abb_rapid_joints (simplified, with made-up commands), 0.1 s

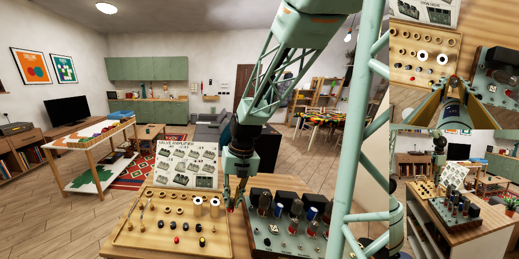R joints 15 6 137 3 36 2, 456 -98 1056, 2 3 -100, -34 -94 -4, 25. Torso joints 75. Base. Head -17 20. Camera 69 183 1545, 90 -27 -34, -29 -96 0
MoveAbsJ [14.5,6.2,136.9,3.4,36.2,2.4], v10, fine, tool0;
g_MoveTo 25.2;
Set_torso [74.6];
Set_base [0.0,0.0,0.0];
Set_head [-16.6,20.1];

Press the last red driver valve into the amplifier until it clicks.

MoveAbsJ [20.4,5.4,138.6,0.1,35.9,1.3], v400, fine, tool0;
g_MoveTo 0.0;
Set_base [0.1,0.0,0.0];
